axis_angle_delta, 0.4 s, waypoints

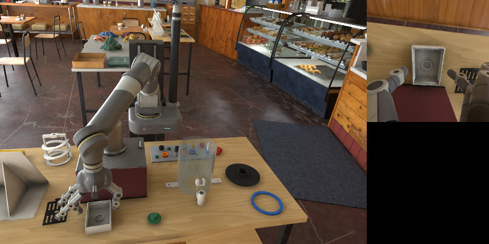R 677 -231 63, 0 -2 -100, 5 -100 2, 98, tips 0 -62 176, 30 123 158, 0 60 178, -30 124 157. Base. Camera 1405 -107 787, -86 20 -47, 19 98 6

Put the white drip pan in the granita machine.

position: -0.1 -0.1 -2.9; rotation: 0.69 0.36 -0.62 0.1; gripper: 9.9; thumb: 0.0 0.0 0.0; index: 0.0 0.2 -0.1; middle: 0.0 0.0 0.0; ring: 0.0 0.0 0.0
